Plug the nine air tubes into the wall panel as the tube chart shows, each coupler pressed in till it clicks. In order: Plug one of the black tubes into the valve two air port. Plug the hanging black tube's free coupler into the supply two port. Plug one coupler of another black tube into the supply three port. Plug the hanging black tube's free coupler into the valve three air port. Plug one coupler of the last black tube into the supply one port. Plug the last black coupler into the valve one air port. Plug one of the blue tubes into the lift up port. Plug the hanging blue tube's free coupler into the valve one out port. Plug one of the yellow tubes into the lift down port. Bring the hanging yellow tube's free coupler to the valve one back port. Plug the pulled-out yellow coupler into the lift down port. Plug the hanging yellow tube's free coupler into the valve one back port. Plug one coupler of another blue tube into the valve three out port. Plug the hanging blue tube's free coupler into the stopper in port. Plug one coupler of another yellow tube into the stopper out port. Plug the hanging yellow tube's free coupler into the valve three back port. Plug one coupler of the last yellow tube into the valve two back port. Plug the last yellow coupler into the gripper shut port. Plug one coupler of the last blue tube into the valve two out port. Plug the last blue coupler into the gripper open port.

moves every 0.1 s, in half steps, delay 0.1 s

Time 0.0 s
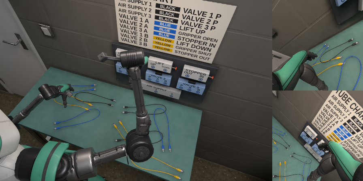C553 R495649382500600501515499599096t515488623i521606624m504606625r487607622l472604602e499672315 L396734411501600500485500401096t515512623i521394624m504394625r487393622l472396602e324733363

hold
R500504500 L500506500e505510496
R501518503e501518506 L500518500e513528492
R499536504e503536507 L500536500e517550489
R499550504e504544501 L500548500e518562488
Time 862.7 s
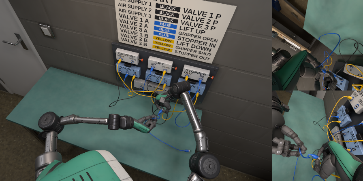C553 R531719378508595469437529572001t517535606i519557607m506545563r490543556l478541551e564698303 L518716366575508566451440563000t514457625i524452625m506451625r490457556l478459551e391714358

hold
hold
hold
hold
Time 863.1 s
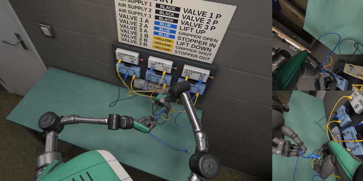C553 R531719378508595469437529572001t517535606i519557607m506545563r490543556l478541551e564698303 L518716366575508566451440563000t514457625i524452625m506451625r490457556l478459551e391714358

hold
hold
hold
hold
hold
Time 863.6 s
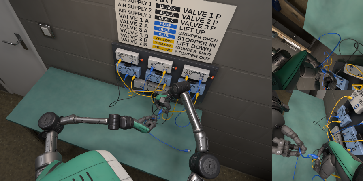C553 R531719378508595469437529572001t517535606i519557607m506545563r490543556l478541551e564698303 L518716366575508566451440563000t514457625i524452625m506451625r490457556l478459551e391714358

hold
L490498489493500507500
L480498480486500515500
L471496471480500520500e496468499
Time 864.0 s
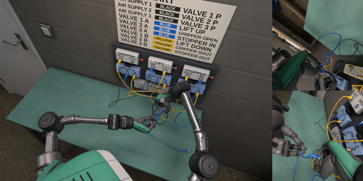C553 R531719378508595469437529572001t517535606i519557607m506545563r490543556l478541551e564698303 L518717365575511566452440564000t514457625i524452625m506451625r490457556l478459551e391713358

L469498468477500524500
L467498466476500525500
L469498468476500525500
L474498474481500521500
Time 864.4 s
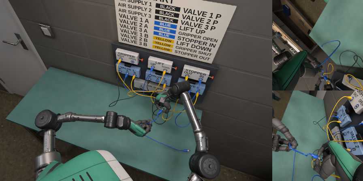C553 R531719378508595469437529572001t517535606i519557607m506545563r490543556l478541551e564698303 L511717359571533562462444573000t515457625i524452625m506451625r490457556l478459551e390707358

L482500481488500514500
L489500488493500507500
L494500494495500504500
hold
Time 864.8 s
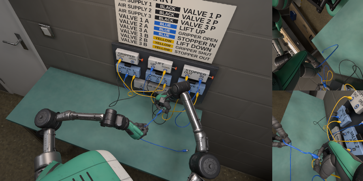C553 R531719378508595469437529572001t517535606i519557607m506545563r490543556l478541551e564698303 L506718355566547558468447579000t514457625i524452625m506452625r490457556l478459551e391705358

hold
hold
hold
hold
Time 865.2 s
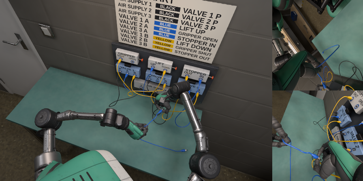C553 R531719378508595469437529572001t517535606i519557607m506545563r490543556l478541551e564698303 L506718355566548558468448579000t514457625i524452625m506452625r490457556l478459551e391705358

hold
hold
hold
hold
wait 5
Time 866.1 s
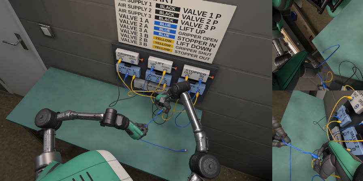C553 R531719378508595469437529572001t517535606i519557607m506545563r490543556l478541551e564698303 L506718355566548558468448579000t514457625i524452625m506452625r490457556l478459551e391705358

hold
hold
hold
hold
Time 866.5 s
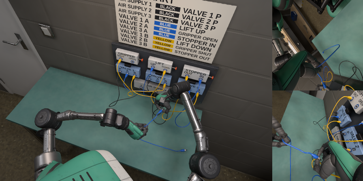C553 R531719378508595469437529572001t517535606i519557607m506545563r490543556l478541551e564698303 L506718355566548558468448579000t514457625i524452625m506452625r490457556l478459551e391705358

hold
hold
hold
hold
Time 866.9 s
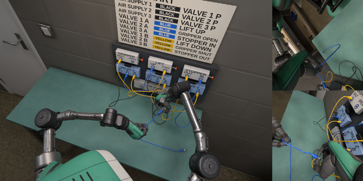C553 R531719378508595469437529572001t517535606i519557607m506545563r490543556l478541551e564698303 L506718355566548558468448579000t514457625i524452625m506452625r490457556l478459551e391705358

hold
hold
hold
hold
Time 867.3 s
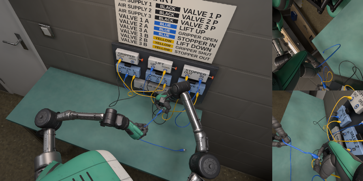C553 R531719378508595469437529572001t517535606i519557607m506545563r490543556l478541551e564698303 L506718355566548558468448579000t514457625i524452625m506452625r490457556l478459551e391705358

hold
hold
L496498495
L494498494
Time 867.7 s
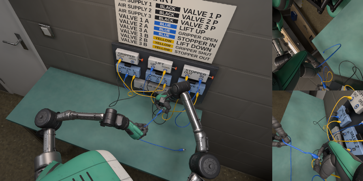C553 R531719378508595469437529572001t517535606i519557607m506545563r490543556l478541551e564698303 L506718355566548558468448579000t514457625i524452625m506452625r490457556l478459551e391705358

hold
hold
hold
hold
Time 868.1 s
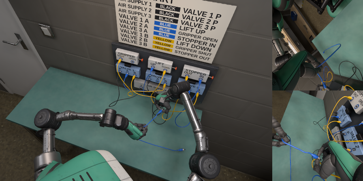C553 R531719378508595469437529572001t517535606i519557607m506545563r490543556l478541551e564698303 L506718354566548558468448579000t514457625i524452625m506452625r490457556l478459551e391705358

hold
hold
hold
hold
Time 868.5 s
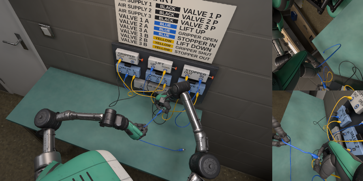C553 R531719378508595469437529572001t517535606i519557607m506545563r490543556l478541551e564698303 L506718354566548558468448579000t514457625i524452625m506452625r490457556l478459551e391705358

hold
hold
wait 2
L501500498t502488496i498506498m500505497
L503500502t501497498i500498500m500497499r500502502l500500502
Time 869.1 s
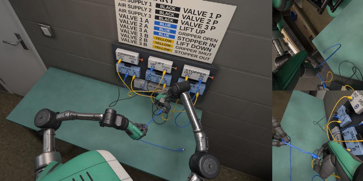C553 R531719378508595469437529572001t517535606i519557608m506545563r490543556l478541551e564698303 L506718354566548558468448579000t514457625i524452625m506452625r490457556l478459551e391705358

L505498503t500511500i501485502m500488501r500501504l501501503
L507498504t501516500i500484500m500478502r500502509l500501505
L505498503t500519500m500484500l500501504
L502500504t500511500i500490499m500491499
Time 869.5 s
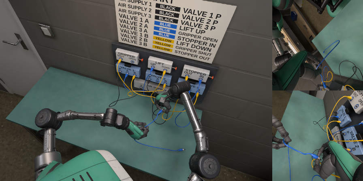C553 R531719378508595469437529572001t517535606i519557608m506545563r490543556l478541551e564698303 L507718355566548558468448579010t515465624i524441626m506440626r490459561l479460554e392705358

L502500501i500493500r500500502l500500502
hold
Lm500499500l500500502
hold
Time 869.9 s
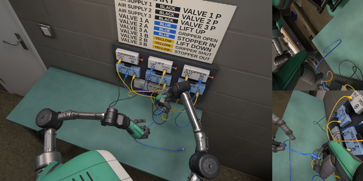C553 R531719378508595469437529572001t517535606i519557608m506545563r490543556l478541551e564698303 L507718355566548558468448579030t515476624i524431625m506431625r490459566l478460557e392705358

hold
hold
Ll501501501
hold
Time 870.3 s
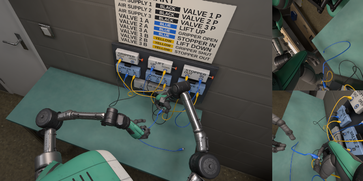C553 R531719378508595469437529572001t517535606i519557608m506545563r490543556l478541551e564698303 L507718355566548558468448579031t515476624i524430625m506430625r490459566l478460559e392705358

hold
hold
hold
hold
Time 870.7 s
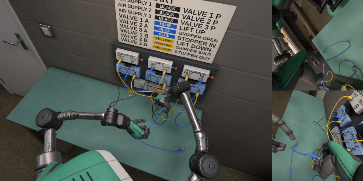C553 R531719378508595469437529572001t517535606i519557608m506545563r490543556l478541551e564698303 L507718355566548558468448579031t515476624i524430625m506430625r490459566l479461559e392705358

hold
L508496503511502498500t500497500i500501500m500501500
R500498500501498498500 L516494508523502494500t500493499i500503499m500503499r500500498l500500498
L524494511530502491500t500498500i500501500m500501500r500501500l501500500
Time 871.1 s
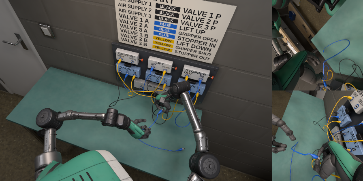C553 R531719378508595469437529572001t517535606i519557608m506545563r490543556l478541551e564698303 L508718356567544560468444576029t515475624i524431625m506430625r490459566l479461559e392705358

L526494512534502489500t500501500r500500501l500500501e509494501
L527494513536504488500r500500501l500500501e509494501
L527492513536504488500t500502500
L527494513536504488500
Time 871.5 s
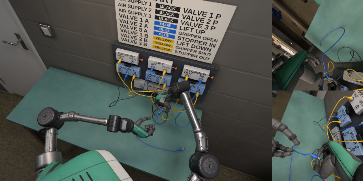C553 R531719378509595469437529572001t517535606i519557608m506545563r490543556l478541551e564698303 L514716359571522567464430561028t515474624i524431625m506431625r490460566l479461560e394704359

L526494515535504490500
L521496511527502491500
L514496507519502493500
L508498503512502496500
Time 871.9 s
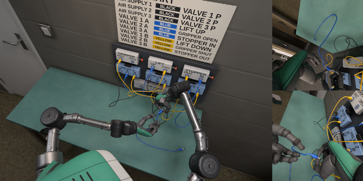C553 R531719378509595469437529572001t517535606i519557608m506545563r490543556l478541551e564698303 L520714362573501568460420545028t515475624i524431625m506431625r490460566l479461559e397705359

L503498502507500497500
L500498500503500499500
hold
hold
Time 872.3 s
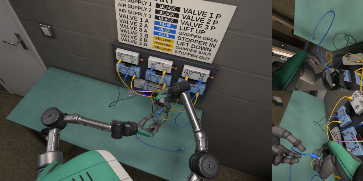C553 R531719378509595469437529572001t517535606i519557608m506545563r490543556l478541551e564698303 L521713362574497567459419542028t515475624i524431625m506431625r490460566l479461559e398706360

L500500500
hold
hold
hold
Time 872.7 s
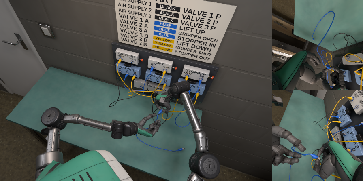C553 R531719378509595469437529572001t517535606i519557608m506545563r490543556l478541551e564698303 L521713363574497567459419542028t515475624i524431625m506431625r490460566l479461559e398706360

hold
L519500515501498498500
L535500530501496498500
L534504536501496498500
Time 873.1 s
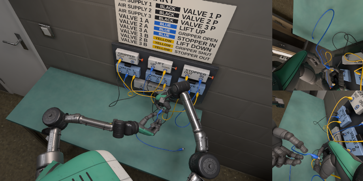C553 R531719378509595469437529572001t517535606i519557608m506545563r490543556l478541551e564698303 L523713365573497568458419541028t515475624i524431625m506431625r490460566l479461559e399706360

L521506533
L507510526
L497512522
L495510516
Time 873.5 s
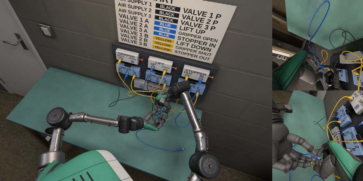C553 R531719378509595469437529572001t517535606i519557608m506545563r490543556l478541551e564698303 L527715371572496569457419540028t515475624i524431625m506431625r490460566l479461559e403707360

L493508510
hold
hold
L500498500
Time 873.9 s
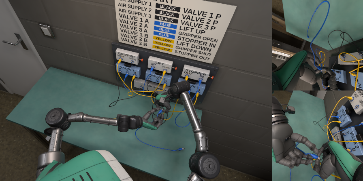C553 R531719378509595469437529572001t517535606i519557608m506545563r490543556l478541551e564698303 L526717373572496569457419540028t515475624i524431625m506431625r490460566l479461559e401708360

hold
hold
hold
Lt500497500i500503500m500503500
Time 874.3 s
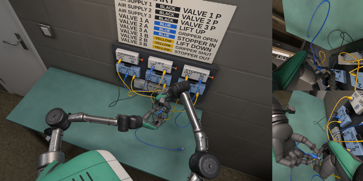C553 R531719378509595469437529572001t517535606i519557608m506545563r490543556l478541551e564698303 L526716373572496569457419540028t515475624i524431625m506431625r490460566l479461559e401708360

Lt500495500i500505500m500505500
Li500505500m500505500
Lt500496500i500505500m500505500
Lt500497500i500505500m500505500
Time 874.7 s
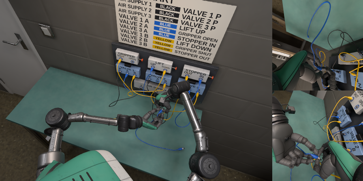C553 R531719378509595469437529572001t517535606i519557608m506545563r490543556l478541551e564698303 L526716373572496569457419540019t515470624i524436625m506436625r490460566l479461559e401708360

Lt500497500i500505500m500505500
Lt500496500i500505500m500505500
Lt500496500i500506500m500505500
Lt500496500i500506500m500505500
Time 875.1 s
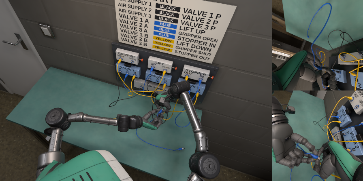C553 R531719378509595469437529572001t517535606i519557608m506545563r490543556l478541551e564698303 L526716373572496569457419540009t515466624i524442626m506442625r490460566l479461559e401708360

Lt500498500i500501499m500501499
Lt500493498i499505498m500504498r500500499
Lt501486495i498508497m499508496r500500497l500500497
Lt502482494i497511497m499510496l501500497
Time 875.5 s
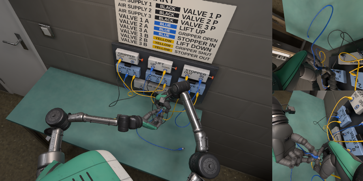C553 R531719378509595469437529572001t517535606i519557607m506545563r490543556l478541551e564698303 L526716373572496569457419540005t515465624i524444625m507444625r490460566l479461559e401708360

Lr500500497
Lr500500497l501499498
Lt502483494i498510496r500500497l500500498
Lr500500497l500500498
Rt501506497i502493496 Lr500500497l500500498
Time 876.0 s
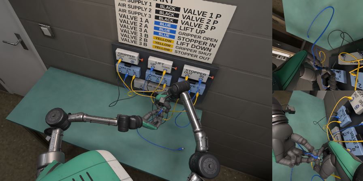C553 R531719378509595469437529572001t517535606i519557607m506545563r490543556l478541551e564698303 L526716373572496569457419540003t515464624i524445626m506445626r490460561l479460555e401708360

Rt500502499i500498499 Lt502485495i498509497l500499498
Rt500499500i500501500 Lt501486495m500508496r500499498l500499498
Rt500498500i499501500 Li498508497m500507497r500499498l500499498
Rt500498501i500502500 Lt501487496
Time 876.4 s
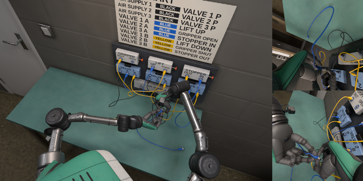C553 R531719378509595469437529572002t517535606i519558608m506545563r490543556l478541551e564698303 L526716373572496569457419540003t515464624i525445626m506446625r490460558l479460553e401708360

Rt500497502i500502500 Lr499499499l500499499
Rt500494501i499507500m500499502r500499502l500499501
Rt500493501i499508500m500498506l500499503
Ri499505500m500498507r500498506 Lr500498499
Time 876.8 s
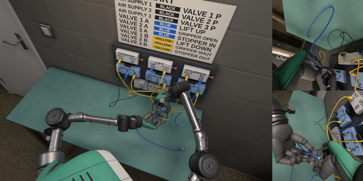C553 R531719378509595469437530572008t517531607i518562608m506545563r490542557l478541551e564698303 L526716373572496569457419540003t515464624i525445626m507446625r490459557l478459551e401708360

Rt500499499m500499507r500499504l501499505 Lt501487496
Ri500499500m500500505
R500498500r500500502l500500503
R504494505m500501502r500500502l500500502 L496498502500498500500
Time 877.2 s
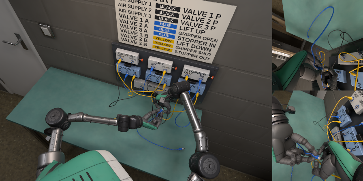C553 R531719378509595469437529572013t517527607i517567608m506543572r490541562l478540556e564698303 L526716373572496569457419540003t515464624i525446626m507446625r490457556l478458551e401708360

R513478520t500501500r500500502 L484490518499488502500
R527466527m500500501r500500502l501500501 L470480535499478502500
R559468512r500500502l501500501 L458474549497470501500
R586482482 L451472561497464501500t501488496m500506497
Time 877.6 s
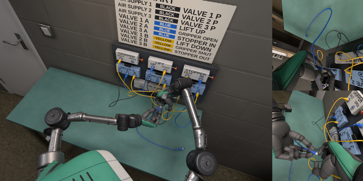C553 R534715382509595469437529572014t517527607i517569608m506544574r490541564l478540558e560695306 L523714377567497574454419537004t516465625i525445626m506446625r490457556l478458551e401707360

R583500449501500498500 L455470559496464502500t501489497i498506498m499505498
R568516425e575520429 L457470555498466503500t501488496i497507497
R560522412502500497500e577528414 L460474550499468502500t501487496m499506497
R557524413e567528412 L467478540499474502500i498508497
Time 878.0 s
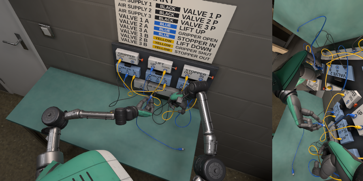C553 R551715373510595470437529572012t517528607i517566608m506543574r490541566l479539559e569696297 L512709391546499589447419526003t515464625i525445626m506446625r490457556l478458551e399704360

R550522423501498498500 L480488523497486501500
R539518440 L493496507
R525510461 L497500501500498500500
R513504480
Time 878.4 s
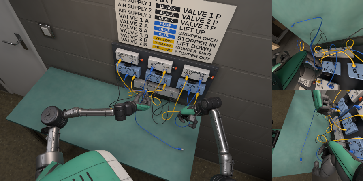C553 R562719357512595472437529572012t517528607i517566608m506543574r490541566l479539559e581701281 L507706396535500594445419521002t515464624i525445626m505447625r490457556l478458551e399702359

R503500492
R499500497 L500498500
hold
hold
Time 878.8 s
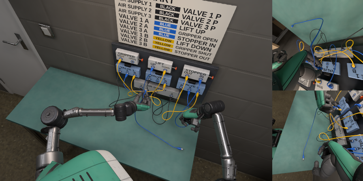C553 R563720354512595471437530572012t517528607i517566608m506543574r490541566l479539559e582702278 L507706396535500594445419521002t515464624i525446626m505447625r490457556l478458551e399702360

hold
hold
hold
hold
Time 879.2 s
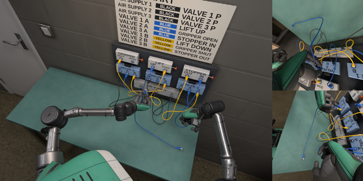C553 R563720354512595471437530572012t517528607i517566608m506543574r490541566l479539559e582702278 L507706396535500594445419521002t515464624i525445626m505447625r490457556l478458551e399702360

hold
hold
L507502519
L511504541e509498501
L516506556
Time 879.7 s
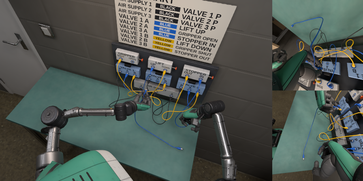C553 R563720354512595471437530572012t517528607i517566608m506543574r490541566l479539559e582702278 L508706398534500594445419520002t515464624i525445626m505447625r490457556l478458551e399702360

L517506559
L517508554
L517506547
L518508535
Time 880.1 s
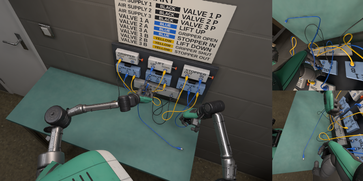C553 R563720354512595471437530572012t517528607i517566608m506543574r490541566l479539559e582702278 L512707410534500594445419521002t515464624i525445626m505447625r490457556l478458551e403702360

L520514520
L523524505
L528530494
L529534488
